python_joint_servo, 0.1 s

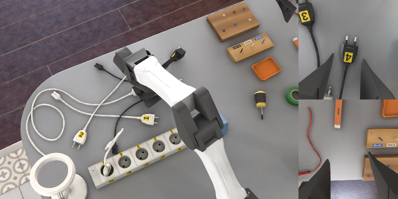R joints 0 24 75 80 88 3, 397 -293 122, 1 3 -100, 4 100 3, 75. L joints 3 47 66 72 64 78, 490 167 36, -10 -43 -90, -97 23 -1, 55. Camera 142 584 1082, 30 -28 -91, -63 -77 3
right.servo_j([0.001, 0.418, 1.313, 1.399, 1.542, 0.044])
right.gripper.move(0.075)
left.servo_j([0.046, 0.822, 1.154, 1.250, 1.123, 1.365])
left.gripper.move(0.055)

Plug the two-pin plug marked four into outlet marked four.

left.servo_j([0.048, 0.825, 1.191, 1.213, 1.119, 1.369])
